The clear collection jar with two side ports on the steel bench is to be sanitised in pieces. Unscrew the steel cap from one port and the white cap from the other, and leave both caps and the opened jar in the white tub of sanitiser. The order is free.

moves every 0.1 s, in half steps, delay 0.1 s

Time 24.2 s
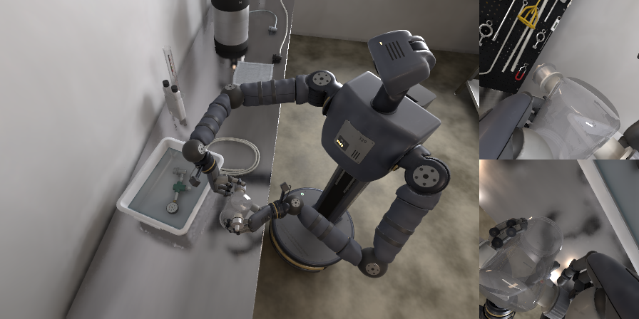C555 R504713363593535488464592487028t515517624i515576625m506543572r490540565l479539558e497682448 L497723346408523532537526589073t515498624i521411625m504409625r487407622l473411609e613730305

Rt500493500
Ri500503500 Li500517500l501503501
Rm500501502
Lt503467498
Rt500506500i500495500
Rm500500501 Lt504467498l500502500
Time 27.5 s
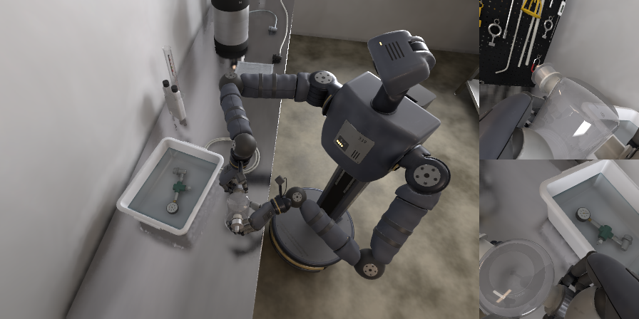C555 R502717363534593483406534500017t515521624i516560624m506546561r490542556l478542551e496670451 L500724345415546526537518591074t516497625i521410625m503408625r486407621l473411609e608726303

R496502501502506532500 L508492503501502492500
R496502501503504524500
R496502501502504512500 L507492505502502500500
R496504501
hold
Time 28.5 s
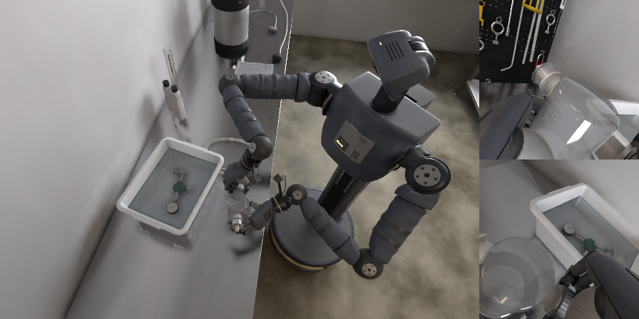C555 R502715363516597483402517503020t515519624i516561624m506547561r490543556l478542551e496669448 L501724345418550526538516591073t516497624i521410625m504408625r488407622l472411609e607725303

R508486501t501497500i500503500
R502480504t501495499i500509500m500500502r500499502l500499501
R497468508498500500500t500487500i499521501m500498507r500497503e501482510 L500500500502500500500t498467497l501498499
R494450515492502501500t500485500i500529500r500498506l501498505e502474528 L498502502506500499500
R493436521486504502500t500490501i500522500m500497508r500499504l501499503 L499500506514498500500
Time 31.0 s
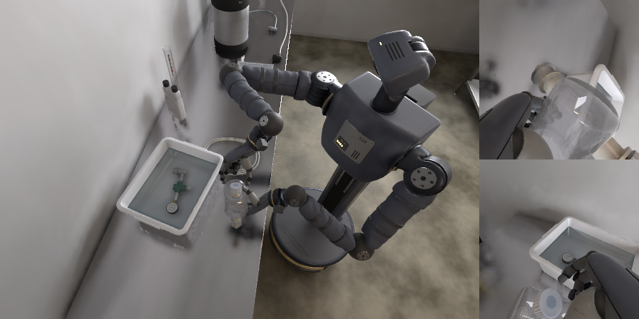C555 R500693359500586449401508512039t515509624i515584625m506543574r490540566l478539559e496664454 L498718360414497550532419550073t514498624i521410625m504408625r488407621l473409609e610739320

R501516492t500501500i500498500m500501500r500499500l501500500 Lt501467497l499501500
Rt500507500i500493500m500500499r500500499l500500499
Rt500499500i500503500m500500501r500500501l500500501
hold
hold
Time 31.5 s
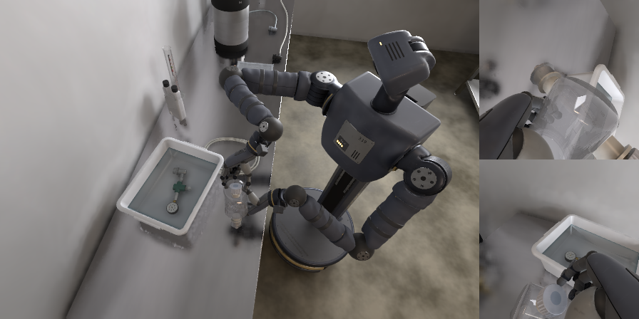C555 R500695358500586449401508513034t515513624i515581625m506544574r490540566l479539559e496665453 L498718360414497550532419550073t516498624i521410625m504409625r488407621l473411609e610739320

hold
Rt500505500i500495500
hold
Ll500498499
Rt500504500i500495500
Rt500504500
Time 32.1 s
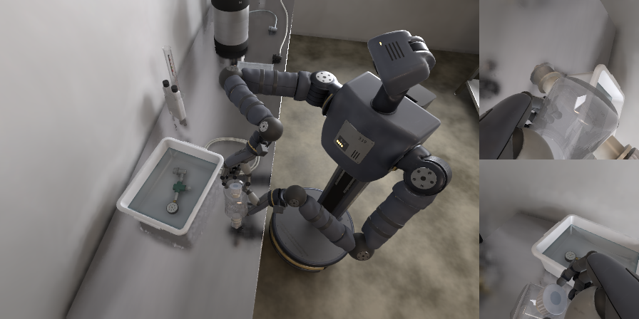C555 R500695358500586449401508513029t516517624i515577625m506544575r490540566l479539560e496665453 L498718360414497550532419550073t516498624i521410625m504409625r488407621l473411609e610739320

Ri500495500
Rt499504500i499496500
Rt499504500i499496500
Rt499500500i500501500
Rt500505499i501493499m500500499r500500499l500500499
Rt501513497i502486497m500500497r500500497l500500497
Rt502520495i503479494
R500500500501490506500m500500497r500500497l501500497 L502500500500502498500t498467497
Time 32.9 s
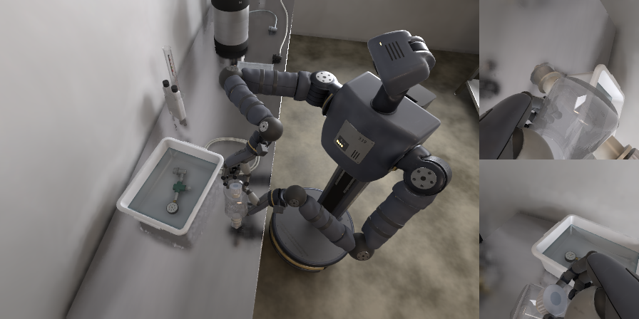C555 R500695358500586449401508513021t515522624i515572625m506544573r490540565l478539558e496665453 L498718360414497550532419550073t516498624i521410625m504409625r488407621l473411609e610739320

R500500500500470518500t501520496i502480495m500500497r500500497l501501498e504498532 L504500499499506496500
R500498500498448531500t501520495m500500497l501501498 L506498499499510494500
R500498500499428542500m500500497r500500497l500500498 L508498501499514490500
R500498502500414550500m500500497r500500497l500500498 L508498501500518488500
R500498502499410553500e528512595 L508498499501520490500
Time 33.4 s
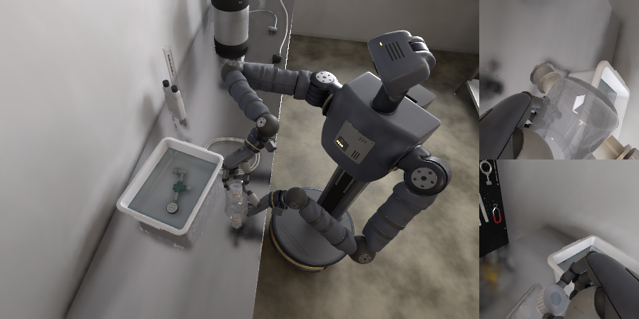C555 R500695357501586449407482468020t516522624i514572625m506544568r490540560l479540555e499668469 L499718360418501557531417547073t516498624i521410625m504409625r488407621l473411609e609735315

R502498500498416549500m500500497r500501497l500501498 L508498499499518490500
R502500500497428543500e523490552 L508498497499514490500e496488486
R502500500499438536500m500500497l500501498 L506498497499512492500e491486479
R502498500498444531500 L504496498499510494500
R502498500499454526500i504479495m500501498r500501499l500501499 L504496498499508494500
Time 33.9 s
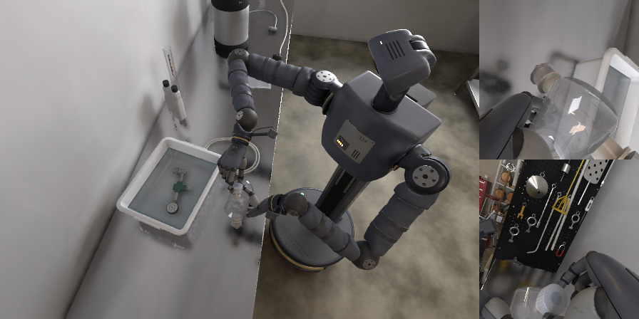C555 R500694357501586450462454420020t516523624i514572625m506544564r490541557l478541552e504665482 L502718360427507568531415542073t514498624i521411625m504408625r488407621l473410609e608731309

R500500500499462522500e502474504 L504498499499508494500
R500500500499466520500 L504498499499508494500
R500500500499468520500t500518495r499501499e497510494 L502498498499508496500t502467497l501499500
R502502500501466520500 L502498498499508496500
R502502500501460522500 L504498498499508494500
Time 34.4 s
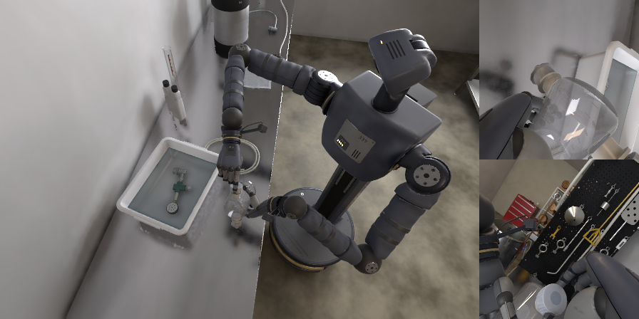C555 R500694357500586449501449414020t516523624i516572625m506545563r490542556l478542551e504664482 L503718360433510574530413540073t514497624i521410625m504408625r488407621l473409609e607729307

R502500500500452528500 L504496498499508494500
R502500500500446530500 L504496498499510494500t502468498r500506501l499503501
R502500500500440534500 L505496495501512492500
R502500500500426544500 L507496495501514490500
R502500500498414551500e476502426 L507496493500516488500
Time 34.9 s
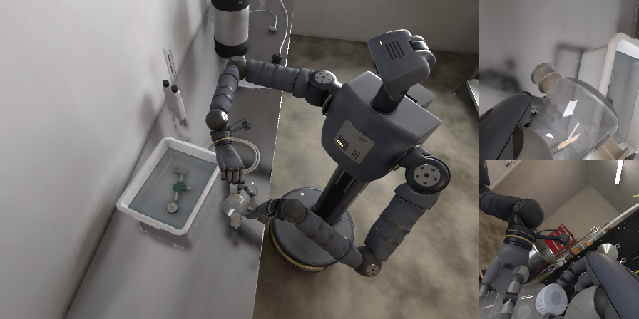C555 R500694357501586449555457429020t515523624i516572625m506545563r490542556l478542551e500673472 L504718360441514580528411537073t514498624i521410625m504408626r488407622l473410609e606725304

R500500500499410553500 L507496493500518488500t503467497m500510499r500505500
R500500500501410554500 L507494493501518490500
R500500500501410554500t503519495r500501500e487474413 L507494493501518490500
R500500502499410555500 L507494493500518488500
R500500502499410555500 L507494495500518488500
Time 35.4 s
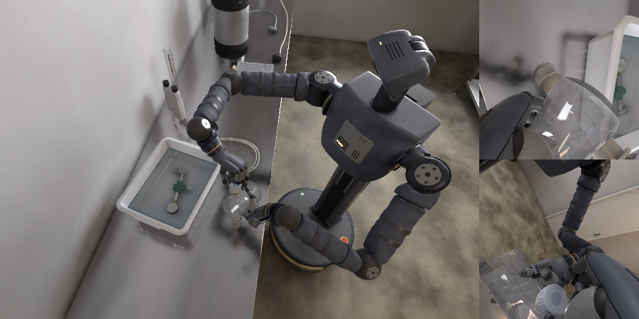C555 R500694357502586448600498501021t515522624i516571625m506545563r490543556l478542551e496668449 L507717359457519588525409532073t515497624i521410625m504408625r488407622l473410609e602720301

R500500502500416550500e502466435 L507494495501516490500
R500500502501430542500 L505494495501514492500
R500500502500450530500 L503496496501510494500
R500500502500476516500
L502498500
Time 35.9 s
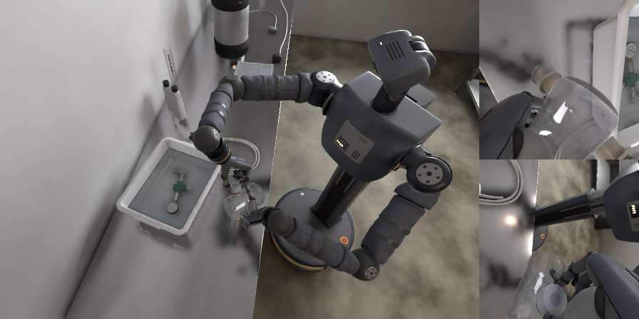C555 R500694357502586449574533559021t516522624i516571625m506545563r490543556l478542551e496663438 L509716358470522593521407529073t516497624i521410625m504408625r487407622l473410609e599717300

R500500502500500500500 L502498500500500500500i499519499r500506500l501501500
hold
hold
Rt501512498i501488497
Rt500502500i500498500 Ll501502501
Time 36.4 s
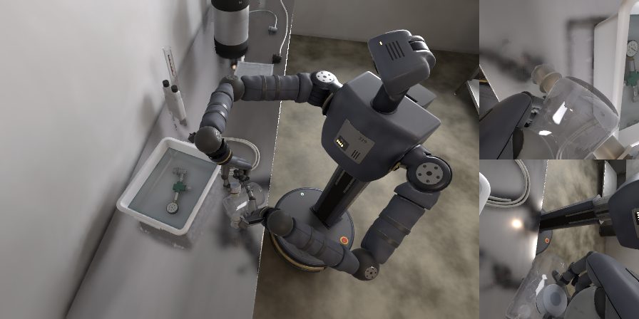C555 R500694357503586450574533559021t516522624i516571625m506545563r490543556l478542551e496663437 L509716358471522593521407529073t516497624i521410625m504408625r487407622l473410609e599716300

Rt500499500i500501500
Rt500498500i500503500
Rt501498500i501504500 Ll501500500
Rt500495500i500507500m500500502r500499501l500499501
Rt501493500i500507500m500499506r500500503l500500503
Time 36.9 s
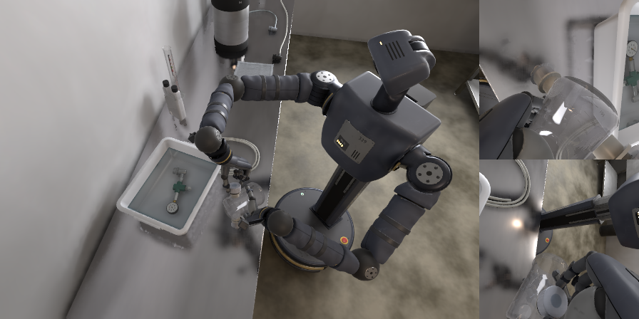C555 R500694357502586449574533559028t515517624i516575626m506545563r490543556l478542551e496663438 L509716357470522593521407529073t517497624i521410625m504408625r487407622l474410609e599716300

Rt500494500r500499504l500499504 Lt499468497
Rt500498500m500500506r500497504l501498506
Rm500500506r500498506
R502498500499508496500l501499502 L500500502500498502500
R502498500500530484500m500500503l500500502 L498498502499494504500
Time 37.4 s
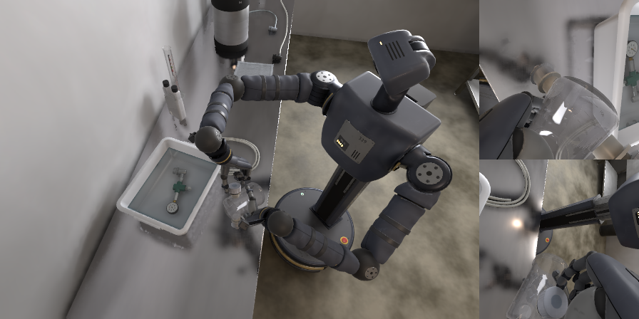C555 R500694357502586449575532557034t515512624i516580625m506544573r490540564l478540558e496663438 L509716358470521593521406528073t516497624i521410625m504408625r487407622l474410609e599717300

R500498502502552469500r500500502e498512533 L497498504499490506500
R500498502503572457500m500500501 L497500506499486508500
R500498502502586449500 L495502507499482510500t498468498l499500500e518514500
R502500502499590448500l501499501 L495502507500482512500
R502500502499590448500 L495504507500482512500
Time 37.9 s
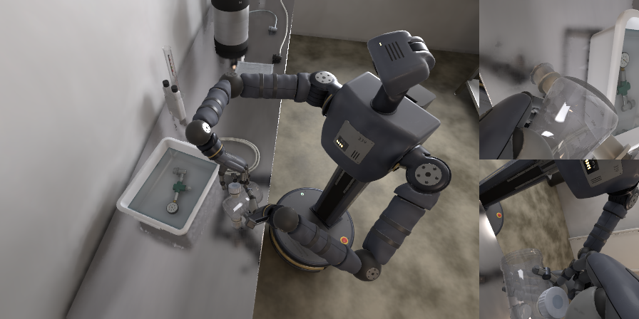C555 R500693357501586450600495494034t515513624i516580625m506544574r490540566l478539559e496669452 L507716359456518588525409532073t516497624i520410625m504408625r487407622l473410609e603720301

R502500502501588447500e513524587 L495504505499482510500
R502500502501588447500 L495502505499482510500
R502500502500590450500e523498588 L493500505500482512500
R502500502500586452500 L495502505499484510500
R502498502499572458500 L496500502499486508500
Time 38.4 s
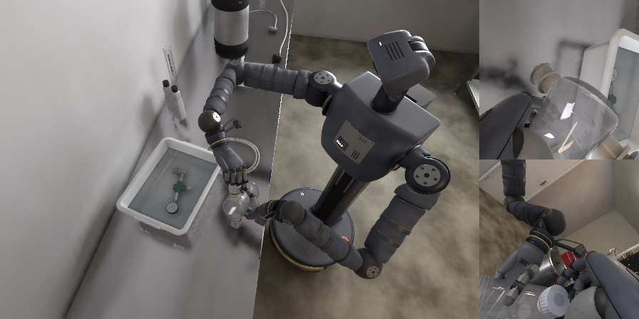C555 R500694358501587450550456425034t515513624i516580625m506544574r490540566l479539560e501671475 L504717360440514579528411537073t516498624i520411625m504409625r487407622l473410609e606725304

R502500500499562464500 L496500502499488508500
R502500498500556468500e516450530 L494500503499490508500
R502500500499546474500 L496502501499490506500e503508508
R502498502499536480500e509456511 L498500500499492504500
R504498501501532480500 L498498500499494504500
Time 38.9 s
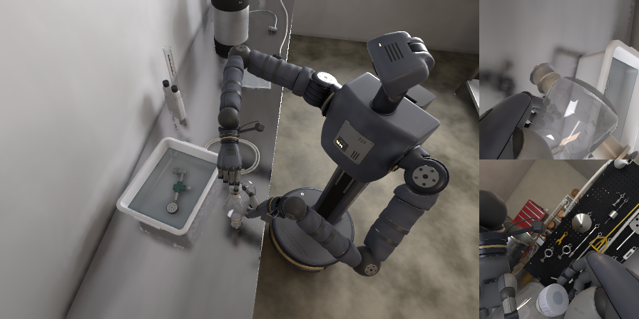C555 R500693357501586449497449414034t515513624i516580625m506544574r490540566l479539560e505660482 L502717360432510573530414540073t516498624i520411625m504409625r487407622l473410609e607728306

R502502502501532480500e501502504 L498502502501494504500
R500500500499534480500 L496500502501494504500
R498502500501542476500e495542495 L496502502499492504500
R500500498502554469500e490556485 L496502501499488506500t498467497i500518500m501510499e495512505
R500498498499562464500 L494498501499488508500e504514516
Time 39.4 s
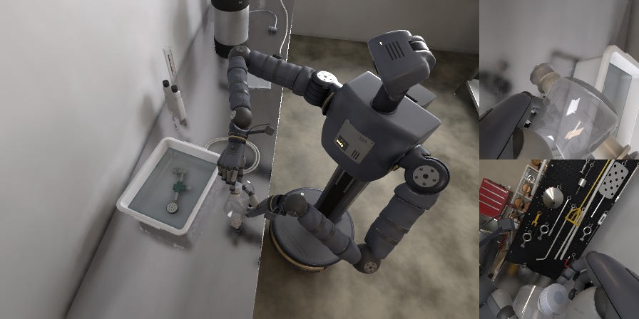C555 R501694358501587450455456422034t515513624i516580625m506544574r490540566l479539560e504667481 L501718360426507567531415542073t515497624i520411625m504409625r487407622l473410609e608731308

R498496500499572458500 L494498501499486508500
R500498500500584452500 L494502503499484510500
R502500500501590447500 L492500501499482510500
R502500498501588447500 L492500501499482510500
R500500498502578453500 L494502501499484510500
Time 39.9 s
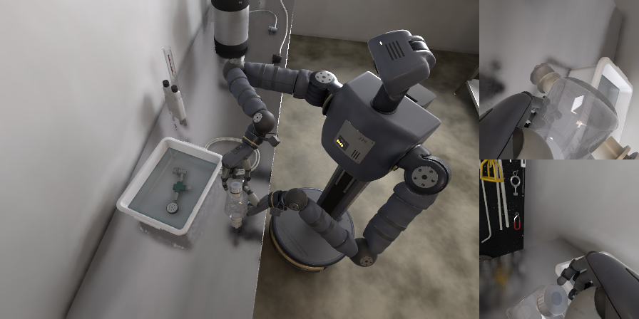C555 R500693358501585448402490482034t515513624i516580625m506544574r490540566l479539560e498668463 L499718360417500555532418548073t515497624i521410625m504408625r487407622l473410609e609736316

R502502500503562463500e489472431 L494500503499488508500
R504500501503538477500 L498498502499492504500
R502498502
L500500502500500500500
hold
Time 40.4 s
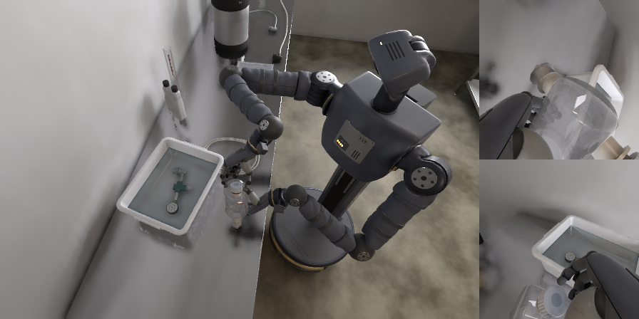C555 R500693358500586448401508512034t515513624i516580625m506544574r490540566l479539560e496665453 L498717360413497550532419550073t515497624i521410625m504408625r487407622l473410609e610738320

Rt500503500i500498500
Rt500505500i500495500
hold
Rt500504500i500495500
Rt500504500i500495500
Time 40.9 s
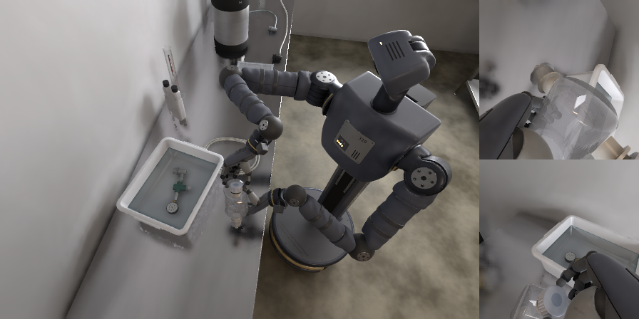C555 R500694358501586449401508512027t515517624i516575625m506544574r490540566l479539560e496665453 L498718360414497550532419550073t515497624i521410625m504408625r487407622l473410609e610738320

Rt499504500i499495500
Rt499504500i499495500
Rt500501500i500498500
Rt501508498i501491498m500500498r500500499l500501498
Rt501516497i502484496m500500497r500500497l501500497
Rt502520495i503480494m500500497
R500500500499482510500m500500497r500500497l501500497 L502500500500504498500t500467497l499499500
R500500500499458524500t501521495i502480495m500500497r500500497 L504500499499508494500
